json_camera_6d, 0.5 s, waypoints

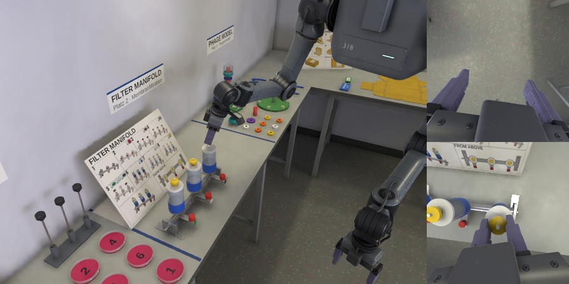R -16 -13 1235, -29 76 58, 18 -55 82, 28. L 413 384 938, 0 83 56, -65 -42 63, 94. Base. Camera 904, 0 -83 -56
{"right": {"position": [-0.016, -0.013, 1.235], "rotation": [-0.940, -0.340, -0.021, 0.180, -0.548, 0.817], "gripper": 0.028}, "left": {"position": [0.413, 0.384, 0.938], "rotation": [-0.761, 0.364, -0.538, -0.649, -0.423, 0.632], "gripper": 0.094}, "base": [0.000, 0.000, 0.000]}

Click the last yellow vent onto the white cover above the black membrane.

{"right": {"position": [-0.015, 0.001, 1.245], "rotation": [-0.940, -0.339, -0.020, 0.180, -0.549, 0.816], "gripper": 0.018}, "left": {"position": [0.413, 0.384, 0.938], "rotation": [-0.761, 0.364, -0.538, -0.649, -0.423, 0.632], "gripper": 0.094}, "base": [0.000, 0.000, 0.000]}
